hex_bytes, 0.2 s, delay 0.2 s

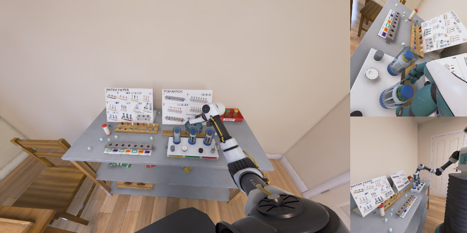R 121 572 530, 1 100 0, -94 1 35, 60, tips 15 9 124, 24 85 125, 6 84 126, -10 40 66, -21 39 60. Base. Head -22 40. Camera 723, 0 64 76, 100 0 0

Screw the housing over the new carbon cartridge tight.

7FF8007FD8088014E75E7800800800800800800800800800800800800800800800800800800800800
